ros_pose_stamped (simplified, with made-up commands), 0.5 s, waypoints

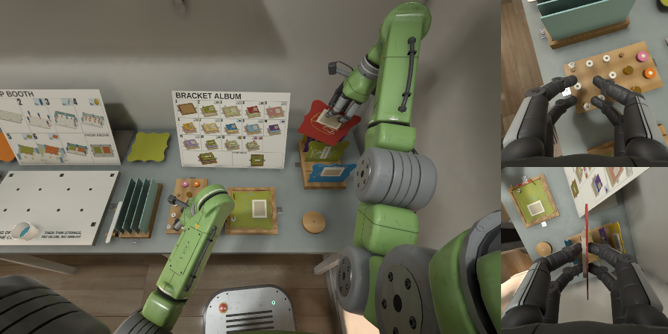R 571 -297 320, 9 20 -98, 92 -39 0, 2, tips 18 -8 145, 18 10 146, -18 10 146, -18 -8 146. L 385 181 79, 22 49 -84, 91 -41 0, 22, tips 18 19 147, 18 -19 146, -18 -19 146, -18 19 146. Base. Head -5 57. Camera 103 -7 793, 54 -5 -84, -9 -100 0
right_pose: {position: {x: 0.5707, y: -0.2967, z: 0.3195}, orientation: {x: -0.828, y: -0.550, z: -0.093, w: 0.060}}
right_gripper: {position: 0.0019}
right_thumb: {thumb_x: 0.0184, thumb_y: -0.0080, thumb_z: 0.1454}
right_index: {index_x: 0.0184, index_y: 0.0100, index_z: 0.1456}
right_middle: {middle_x: -0.0184, middle_y: 0.0099, middle_z: 0.1462}
right_ring: {ring_x: -0.0184, ring_y: -0.0080, ring_z: 0.1457}
left_pose: {position: {x: 0.3848, y: 0.1812, z: 0.0792}, orientation: {x: -0.805, y: -0.523, z: -0.233, w: 0.153}}
left_gripper: {position: 0.0220}
left_thumb: {thumb_x: 0.0184, thumb_y: 0.0193, thumb_z: 0.1468}
left_index: {index_x: 0.0184, index_y: -0.0187, index_z: 0.1463}
left_middle: {middle_x: -0.0184, middle_y: -0.0191, middle_z: 0.1465}
left_ring: {ring_x: -0.0184, ring_y: 0.0187, ring_z: 0.1465}
base: {forward: 0.0000, left: 0.0000, turn_left: 0.000}
head: {pan: -0.088, tilt: 0.994}

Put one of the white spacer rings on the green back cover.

right_pose: {position: {x: 0.5710, y: -0.2969, z: 0.3197}, orientation: {x: -0.828, y: -0.550, z: -0.093, w: 0.060}}
right_gripper: {position: 0.0000}
right_thumb: {thumb_x: 0.0184, thumb_y: 0.0112, thumb_z: 0.1348}
right_index: {index_x: 0.0184, index_y: -0.0187, index_z: 0.1287}
right_middle: {middle_x: -0.0184, middle_y: -0.0215, middle_z: 0.1274}
right_ring: {ring_x: -0.0184, ring_y: 0.0220, ring_z: 0.1278}
left_pose: {position: {x: 0.3825, y: 0.2136, z: 0.0586}, orientation: {x: -0.809, y: -0.515, z: -0.238, w: 0.154}}
left_gripper: {position: 0.0239}
left_thumb: {thumb_x: 0.0184, thumb_y: 0.0199, thumb_z: 0.1470}
left_index: {index_x: 0.0184, index_y: -0.0196, index_z: 0.1469}
left_middle: {middle_x: -0.0184, middle_y: -0.0204, middle_z: 0.1468}
left_ring: {ring_x: -0.0184, ring_y: 0.0201, ring_z: 0.1468}
base: {forward: -0.0001, left: -0.0001, turn_left: 0.000}
